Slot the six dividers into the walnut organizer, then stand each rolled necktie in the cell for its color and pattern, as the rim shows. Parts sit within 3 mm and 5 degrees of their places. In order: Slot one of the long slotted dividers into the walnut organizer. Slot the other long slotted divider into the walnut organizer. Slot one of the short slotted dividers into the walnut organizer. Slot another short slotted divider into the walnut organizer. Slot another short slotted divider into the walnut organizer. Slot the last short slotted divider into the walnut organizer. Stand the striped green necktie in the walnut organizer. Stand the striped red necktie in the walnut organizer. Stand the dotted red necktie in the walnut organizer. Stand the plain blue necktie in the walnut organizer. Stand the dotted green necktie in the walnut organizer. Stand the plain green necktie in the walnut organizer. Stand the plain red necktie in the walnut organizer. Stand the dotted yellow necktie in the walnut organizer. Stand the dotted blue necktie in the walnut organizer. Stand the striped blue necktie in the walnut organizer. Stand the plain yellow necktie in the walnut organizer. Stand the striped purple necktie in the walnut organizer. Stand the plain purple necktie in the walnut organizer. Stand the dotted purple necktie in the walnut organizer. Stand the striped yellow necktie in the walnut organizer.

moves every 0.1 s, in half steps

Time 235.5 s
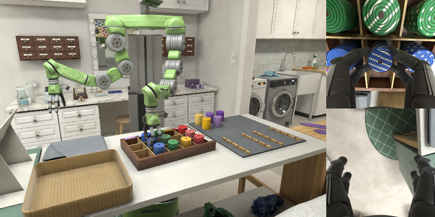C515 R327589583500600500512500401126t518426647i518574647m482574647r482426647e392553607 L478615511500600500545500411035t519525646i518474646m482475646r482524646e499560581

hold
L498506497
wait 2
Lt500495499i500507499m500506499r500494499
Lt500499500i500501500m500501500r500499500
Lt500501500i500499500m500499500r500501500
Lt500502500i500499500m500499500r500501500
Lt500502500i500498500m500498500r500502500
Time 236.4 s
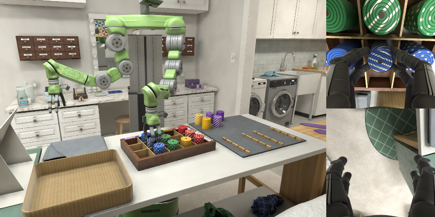C515 R327589583500600500512500401126t518426647i518574647m482574647r482426647e392553607 L478615511500600500545500411040t519527646i518472647m482473647r482527646e499560582

Lt500502500i500498500m500498500r500502500
Lt500506500i500494500m500493500r500507500
Li500495500r500508500
Li500497500m500496500r500506500
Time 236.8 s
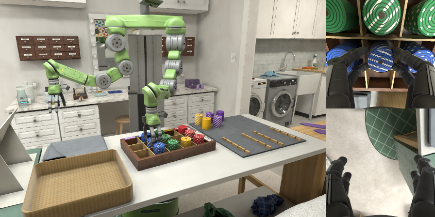C515 R327589583500600500512500401126t518426647i518574647m482574647r482426647e392553607 L478615511500600500545500411050t519533646i518467647m482467647r482533646e499560582

Lr500502500
L498492494
L498468494
L513450501
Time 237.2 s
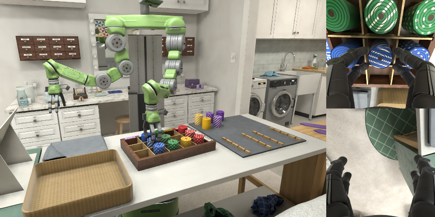C515 R327589583500600500512500401126t518426647i518574647m482574647r482426647e392553607 L478610511500600499545500411051t519533646i518467647m482467647r482534646e499559581

L537442515
L564454529
L584476537
L595496541
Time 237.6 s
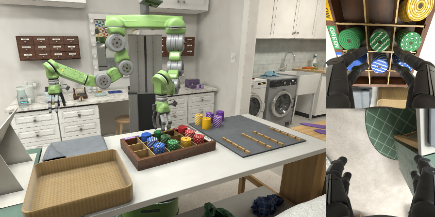C515 R327589583500600500512500401126t518426647i518574647m482574647r482426647e392553607 L490601517499600499545499411051t519533646i518467647m482467647r482534646e504560587

L596504543
L594506544503500498500
L594506544
L595506546
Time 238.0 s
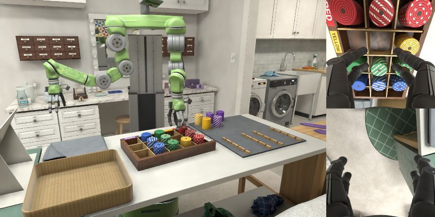C515 R327589583500600500512500401126t518426647i518574647m482574647r482426647e392553607 L513601528499600499545500411051t519533646i518467647m482467647r482534646e511562598

L596506547
L595506549
L595506549
L595504549
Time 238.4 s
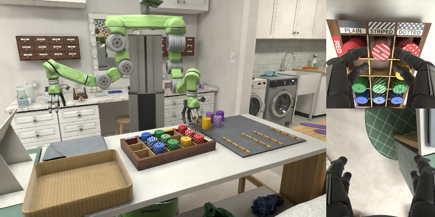C515 R327589583500600500512500401126t518426647i518574647m482574647r482426647e392553607 L534601539499600500545500411051t519533646i518467647m482467647r482534646e516562607

L593504550
Re520500511 L593504550e510486542
L594504551
L593504553
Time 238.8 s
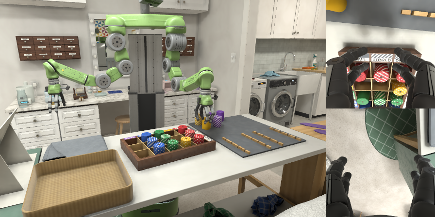C515 R327589583500600500512500401126t518426647i518574647m482574647r482426647e391553607 L554601550499600500545500411051t519533646i518467647m482467647r482534646e519560613

L591504554
L591502551
L591504554
L591504554
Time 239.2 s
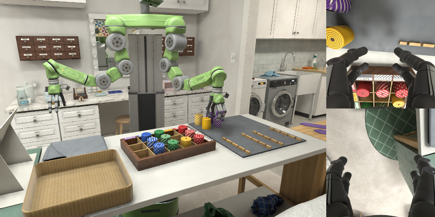C515 R327589583500600500512500401126t518426647i518574647m482574647r482426647e391553607 L571601561499600500545500411051t519533646i518467647m482467647r482534646e522559615

L591502554
L588502553
L583502552
L569502542
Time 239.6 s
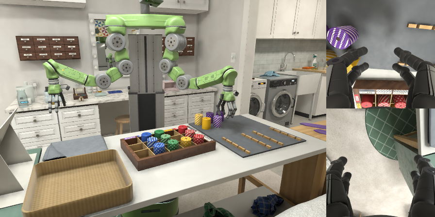C515 R327589583500600500512500401126t518426647i518574647m482574647r482426647e391553607 L592601574499600500545500411051t519533646i518467647m482467647r482534646e528557615

L547502528
L524502513
L507500503
L499500498
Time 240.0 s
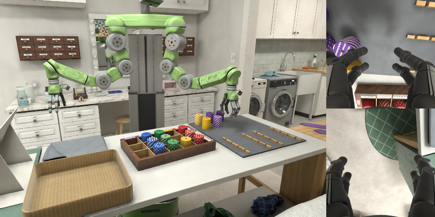C515 R327589583500600500512500401126t518426647i518574647m482574647r482426647e391553607 L597601577500600500545500411051t519533646i518467647m482467647r482534646e531557614

hold
hold
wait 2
L498500497
hold
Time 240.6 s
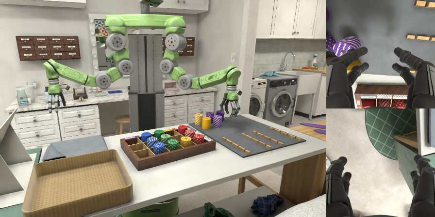C515 R327589583500600500512500401126t518426647i518574647m482574647r482426647e391553607 L597601577500600500545500411051t519533646i518467647m482467647r482534646e531557614

hold
hold
B498497500
B492487500
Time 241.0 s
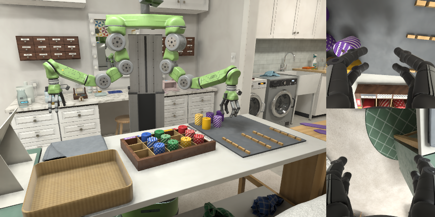C515 R327589583500600500512500401126t518426647i518574647m482574647r482426647e391553607 L596601577500600500545500411051t519533646i518467647m482467647r482534646e531556615

B485472500
B478460501
B474453502
B473451502
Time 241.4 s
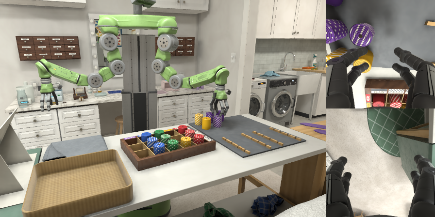C515 R309589591500600500512500401126t518426647i518574647m482574647r482426647e375553614 L578601586500600500545500411051t519533646i518467647m482467647r482534646e514556622

B476455500
B481465500
B488480500
hold
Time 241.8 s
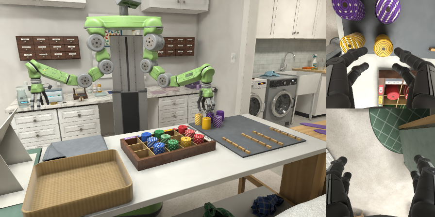C515 R293590597501600500512500401126t518426647i518574647m482574647r482426647e360553621 L562600591501600500545500411051t519533646i518467647m482467647r482534646e500557627

hold
hold
hold
hold
